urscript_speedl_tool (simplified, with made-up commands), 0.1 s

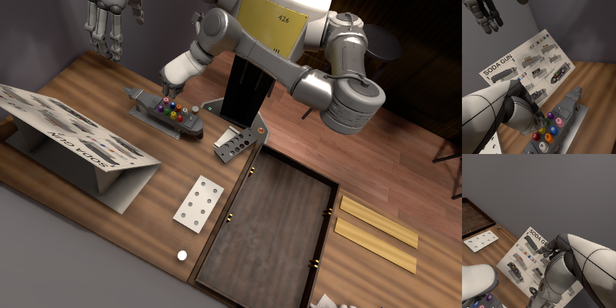R -151 392 449, 0 100 0, -35 0 -94, 104, tips 9 -10 133, 25 112 135, 7 113 135, -11 113 131. L -63 580 474, -9 99 12, 78 0 62, 0, tips 17 -43 135, 18 -57 136, 7 -47 80, -11 -44 71. Base. Camera 766, 17 89 42, 98 -19 0

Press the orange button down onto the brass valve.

right: speedl(in_tool([0.000, 0.000, 0.000, 0.00, 0.00, 0.00]), a=5)
right: rq_move(0)
right: set_thumb([0.000, 0.000, 0.000])
right: set_index([0.000, 0.000, 0.000])
right: set_middle([0.000, 0.000, 0.000])
right: set_ring([0.000, 0.000, 0.000])
left: speedl(in_tool([-0.004, 0.004, 0.063, 0.02, -0.42, -0.39]), a=5)
left: rq_move(255)
left: set_thumb([0.000, 0.000, 0.000])
left: set_index([0.006, 0.006, -0.009])
left: set_middle([0.002, 0.002, -0.025])
left: set_ring([0.000, 0.004, -0.025])
set_base([0.000, 0.000, 0.00])
